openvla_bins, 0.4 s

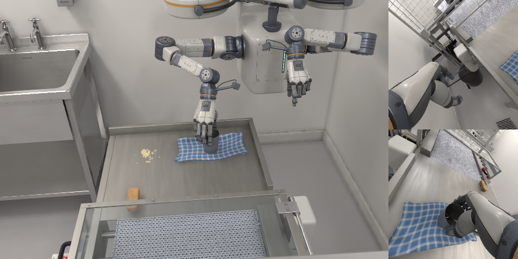R 66 24 1477, 13 83 55, -30 56 -78, 62, tips 14 12 125, 20 90 128, 4 87 126, -13 86 122, -27 88 110. L 353 -114 1422, 4 82 58, -6 -57 82, 32, tips 15 -14 125, 15 -80 125, 6 -44 74, -10 -40 66, -21 -39 60. Camera 1837, -5 -82 -58

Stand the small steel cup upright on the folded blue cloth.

128 128 128 128 128 128 244 129 114 128 128 138 126 128 138 128 128 138 128 128 134 125 128 128 128 128 128 128 86 128 128 128 128 128 128 128 128 128 128 128 128 128 128 128
